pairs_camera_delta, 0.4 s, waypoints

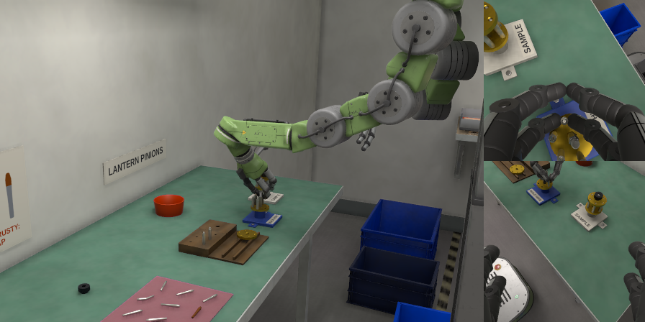R 357 -80 1764, -69 72 -10, -46 -33 83, 126, tips 18 -74 147, 18 74 147, -18 74 147, -18 -74 147. L 73 91 1618, 41 68 60, 68 21 -71, 0, tips 18 9 145, 18 -6 145, -18 -10 146, -18 11 146. Base. Camera 1407, 2 -96 -27

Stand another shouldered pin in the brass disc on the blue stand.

R: position x=+0 y=+0 z=-1 rotation rx=+0.0 ry=+0.0 rz=+0.0 | L: position x=+0 y=+4 z=+1 thumb thumb_x=+0 thumb_y=+0 thumb_z=+0 index index_x=+0 index_y=+0 index_z=-1 middle middle_x=+0 middle_y=+4 middle_z=-1 ring ring_x=+0 ring_y=-4 ring_z=-1 | base forward=+1 left=+0 turn_left=+0.0
